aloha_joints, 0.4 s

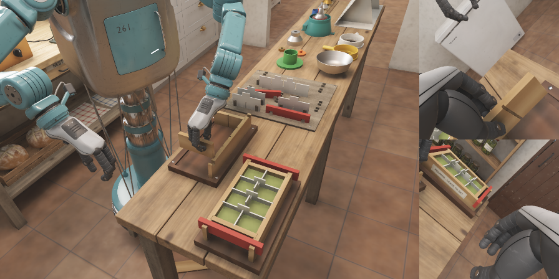R joints 37 65 -28 105 65 -64 10, 504 -369 982, 0 0 -100, 96 29 0, 28, tips 15 25 125, 24 68 126, 6 68 125. L joints 82 -1 -96 51 105 -44 -37, 542 -96 910, 0 -1 -100, -20 98 -1, 8, tips 15 -32 125, 24 -56 125, 7 -54 126. Torso joints 343. Base. Camera 1071 -518 1479, -59 50 -63, 68 73 -6
[1.440, -0.013, -1.683, 0.881, 1.840, -0.774, -0.643, 0.08, 0.015, -0.032, 0.125, 0.024, -0.056, 0.125, 0.007, -0.054, 0.126, 0.645, 1.140, -0.497, 1.830, 1.138, -1.110, 0.170, 0.29, 0.015, 0.025, 0.125, 0.024, 0.068, 0.126, 0.006, 0.068, 0.125, 0.343, 0.000, 0.000, 0.000]

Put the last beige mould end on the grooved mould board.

[1.425, -0.019, -1.679, 0.862, 1.839, -0.772, -0.660, 0.00, 0.015, -0.042, 0.123, 0.023, -0.053, 0.124, 0.006, -0.048, 0.123, 0.645, 1.140, -0.497, 1.830, 1.138, -1.110, 0.170, 0.29, 0.015, 0.025, 0.125, 0.024, 0.067, 0.125, 0.006, 0.069, 0.125, 0.343, 0.000, 0.000, 0.000]
